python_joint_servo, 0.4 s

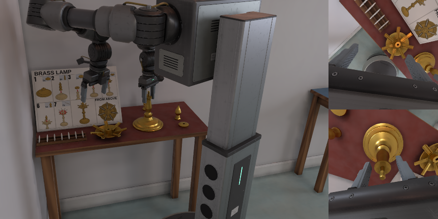R joints 78 9 -108 95 -72 -14 162, 447 -69 851, 0 0 -100, -25 97 0, 57. L joints 93 33 -115 125 -72 -25 14, 456 235 943, 24 4 -97, 22 -98 1, 110. Torso joints 816. Base. Camera -706 910 1496, 66 -62 -42, -67 -74 4
right.servo_j([1.358, 0.152, -1.879, 1.664, -1.255, -0.242, 2.828])
right.gripper.move(0.057)
left.servo_j([1.626, 0.568, -2.001, 2.184, -1.257, -0.433, 0.240])
left.gripper.move(0.110)
torso.move(0.816)
base.move(0.000, 0.000, 0.000)

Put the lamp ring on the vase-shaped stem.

right.servo_j([1.357, 0.152, -1.877, 1.663, -1.256, -0.243, 2.834])
right.gripper.move(0.078)
